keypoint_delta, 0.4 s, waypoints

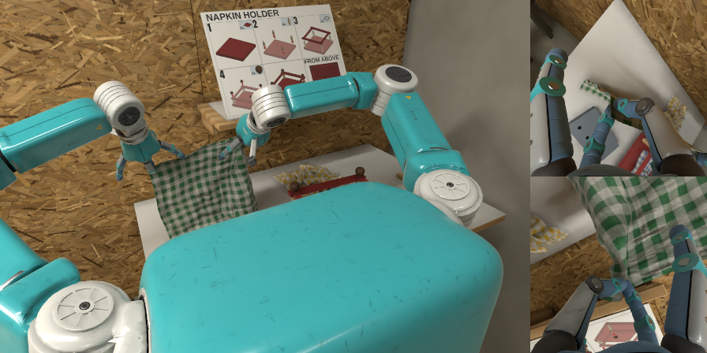R -69 340 809, -34 64 69, -56 -73 40, 0, tips 0 3 118, 75 0 122, 0 9 124, -76 0 122. L -289 352 706, -6 85 52, -39 -50 78, 0, tips 0 1 121, 76 0 122, 0 -6 123, -75 0 122. Base. Camera 603, -2 49 87, 100 4 0

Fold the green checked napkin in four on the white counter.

R487540517493483514496481512t500526472i500500500m500456443r500500500 L489531520488493507491499501t500469466i500500500m500542441r500500500 B500500500
